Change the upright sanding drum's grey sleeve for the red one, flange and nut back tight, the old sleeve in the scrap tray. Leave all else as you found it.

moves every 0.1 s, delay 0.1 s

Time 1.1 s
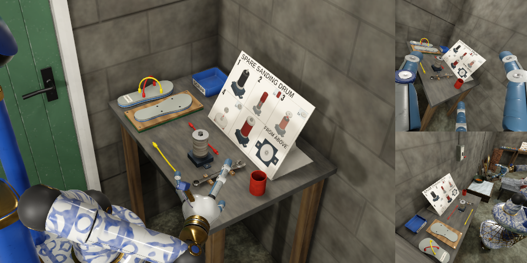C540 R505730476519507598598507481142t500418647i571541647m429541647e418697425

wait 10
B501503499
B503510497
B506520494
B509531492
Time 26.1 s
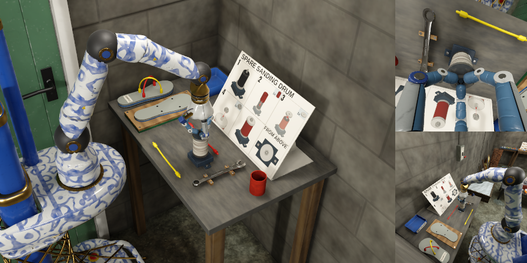C540 R501785587500600500459500591012t500486632i513506631m488506632e432684566

R500500500500447500500
R500500501499449500500
R500501501499461500500
R500501501500476500500
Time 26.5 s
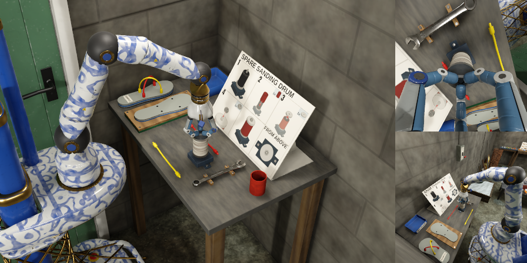C540 R501785587500600500408500540012t500486632i513506632m488506631e433684563

R500500500500489500500
hold
hold
Rt500505497i493497496m506496495
R500501501500502500500t500502499i497499499m502498499
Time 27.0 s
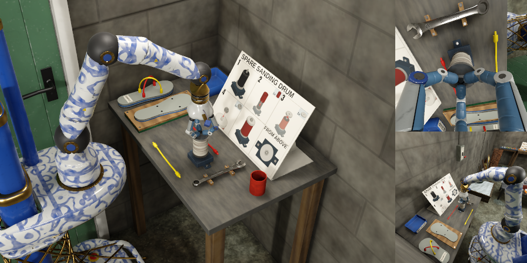C540 R501785587500600500403500526012t500486632i513506632m488506631e433684562

R500501501500507500500t500499500i501500500m499500500
R500500500500514500500t500498500i501501500m499501500
R500500500500527500500t500498500i501501500m498501500
R500500500500538500500t500498500i501502500m498501500
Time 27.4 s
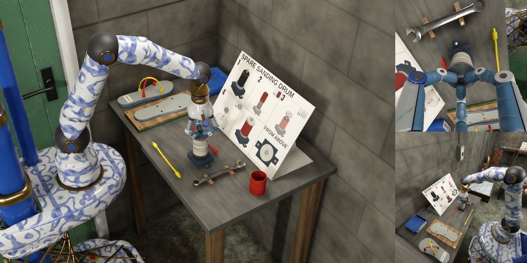C540 R501785587500600500407500536015t500484632i515507632m487507632e433684563

R500500500501546500500t500496500i503502500m496502500
R500500500501551500500i503502499e497500509
R500500500500553500500m498501500
R500499500500553500500i501501500m498501500
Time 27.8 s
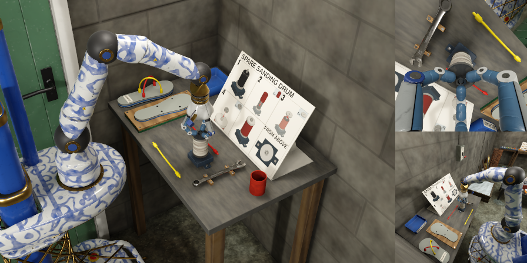C540 R501785587500600500446500584022t500480632i517509632m484509632e432684565

R500499499501553500500m499501501
R500500500501553500500t500500501i500501501m499501501
R500500500500554500500
R500500500500554500500
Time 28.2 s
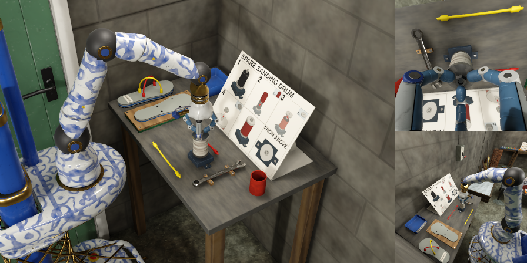C540 R501785587500600500520500598025t500479632i518510632m483510632e431684568

R500500500501553500500
R500500500501553500500
R500500500501554500500
R500499500500553500500m499500500
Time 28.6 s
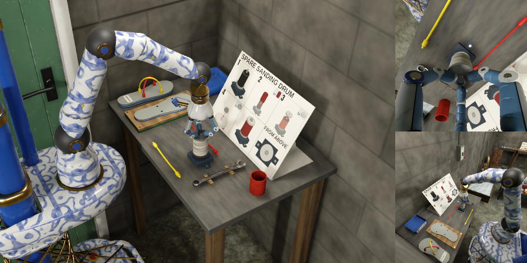C540 R501785587500600500583500555025t500479633i518510632m482510633e430685571

R500500500500553500500
R500500500501554500500
R500500500501553500500
R500499500501553500500
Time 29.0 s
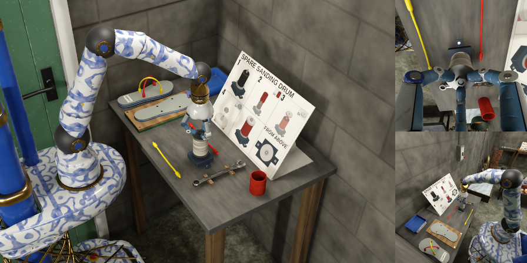C540 R501785587500600500598500481026t500479633i518510632m482510633e430685573

R500500500500553500500
R500500500500554500500
R500500500500553500500
R500499500501554500500
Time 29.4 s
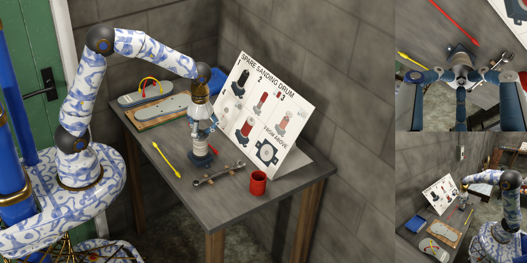C540 R501785587500600500556500417026t500479633i518510632m482510633e429685576

R500499500501553500500
R500500500500554500500t500503500i498499500m503499500
R500500500500553500500t500505500i496498500m504498500
R500500500500551500500t500505500i496498500m504498500
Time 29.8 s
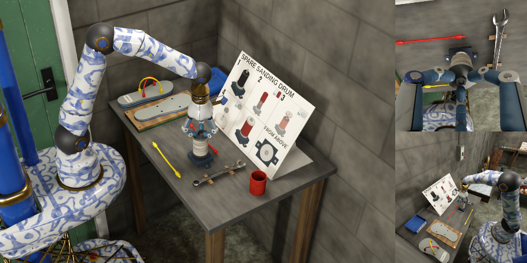C540 R501785587500600500482500402025t500480633i518510632m482510633e429686580

R499500499500538500500t500504500i496498500m504497500
R500500500500524500500t500504500i496497500m504498500
R500500500500511500500t500499500i496497500m504498500
R500500500500502500500t500500499i499499499m501500499
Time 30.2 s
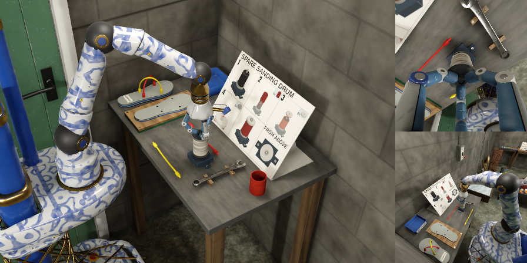C540 R501785587500600500432500427015t500485633i514508633m487507633e428687583

R500500500500493500500t500503497i495498496m505497496
R500500500500485500500t500507495i492496493m508495493
R500500500500474499500t500509495i489494492m510494492
R500499500500463499500t500507496i490494493
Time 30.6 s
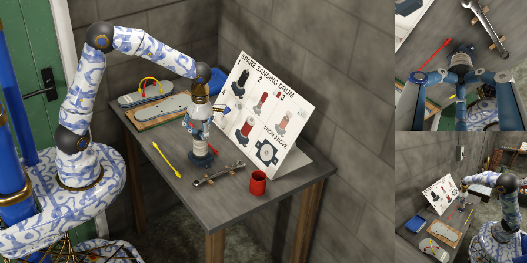C540 R501785587500600500437500422013t500486632i513508632m487507632e428687582

R500499500499454500500
R500499500499449500500
R500499500500447500500
R500499500500446500500
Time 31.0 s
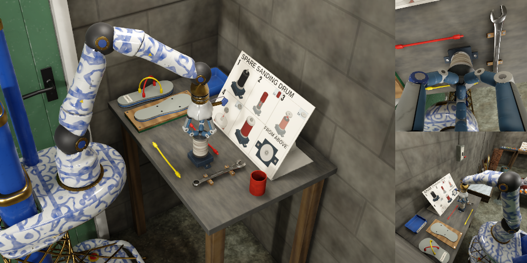C540 R501785587500600500495500400012t500486632i512507632m488507632e428686579

R500499500499446500500
R500499500499447500500
R500499500500447500500
R500499500500446500500
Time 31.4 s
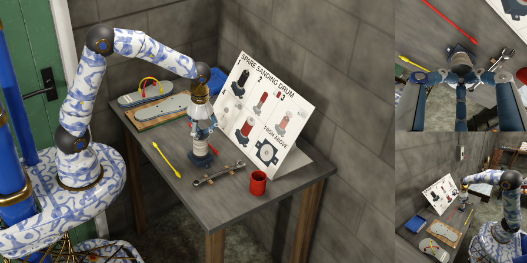C540 R501785587500600500566500425012t500486632i512507632m488507632e429685575

R500499500500446500500
R500499500499446501500
R500499501499447501500
R500500501499446500500
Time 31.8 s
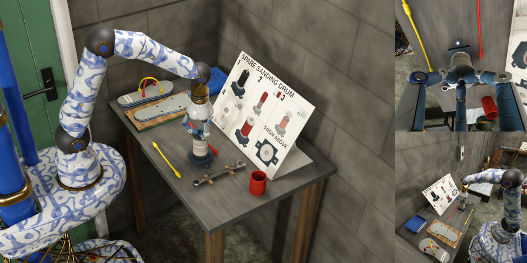C540 R501785587500600500600500494012t500486632i512507632m488507632e430685572

R500500501500447500500
R500500500500446500500
R500500500500446500500
R500500501500446500500
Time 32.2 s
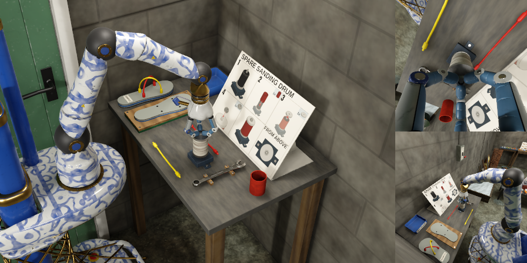C540 R501785587500600500575500566012t500486632i512507632m488507632e431684569

R500500501499447500500
R500500501499447500500
R500500500499447500500
R500500500500446500500
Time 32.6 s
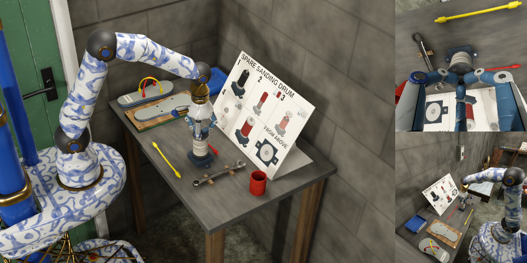C540 R501785587500600500507500600012t500486632i512507632m488506632e432684567

R500500501500447500500
R500500501500447500500
R500500501499447500500
R500500500499448500500e500500498
